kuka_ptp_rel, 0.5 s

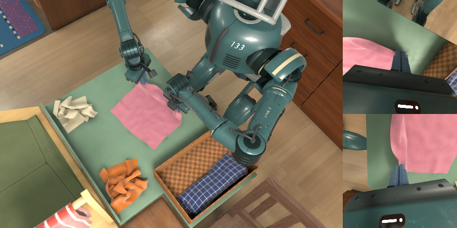R joints 101 44 -100 114 -74 81 -47, 378 -134 72, -14 11 -98, 90 43 -8, 2. L joints 98 26 -96 115 102 -83 -81, 337 43 70, -12 -2 -99, -19 98 0, 2. Torso joints 250. Base. Camera 734 437 1212, -28 -31 -91, -79 61 4

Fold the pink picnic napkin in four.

R: PTP_REL {A1 -1.35, A2 -3.28, A3 1.07, A4 -13.01, A5 7.49, A6 2.64, A7 5.76}
R: GRIP(0.0)
L: PTP_REL {A1 -1.28, A2 0.04, A3 1.69, A4 -10.37, A5 4.02, A6 -3.78, A7 -9.98}
L: GRIP(0.0)
